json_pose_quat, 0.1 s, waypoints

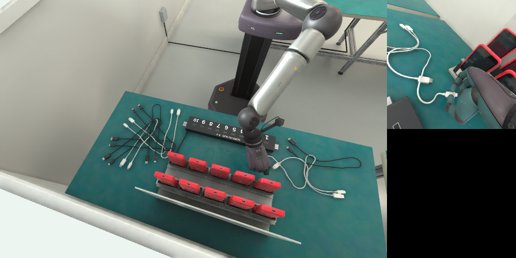R 721 166 25, -4 15 -99, 83 55 6, 1, tips 17 34 107, 18 57 110, 7 45 63, -10 43 56, -22 42 51. Base. Camera 985 17 754, -41 -21 -89, -35 93 -6
{"arm": {"position": [0.721, 0.166, 0.025], "rotation": [0.052, -0.470, -0.879, -0.059], "gripper": 0.001, "thumb": [0.017, 0.034, 0.107], "index": [0.018, 0.057, 0.110], "middle": [0.007, 0.045, 0.063], "ring": [-0.010, 0.043, 0.056], "little": [-0.022, 0.042, 0.051]}, "base": [0.000, 0.000, 0.000]}

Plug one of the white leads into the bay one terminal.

{"arm": {"position": [0.721, 0.166, 0.019], "rotation": [0.052, -0.468, -0.880, -0.061], "gripper": 0.000, "thumb": [0.019, 0.054, 0.094], "index": [0.023, 0.037, 0.095], "little": [-0.021, 0.040, 0.052]}}
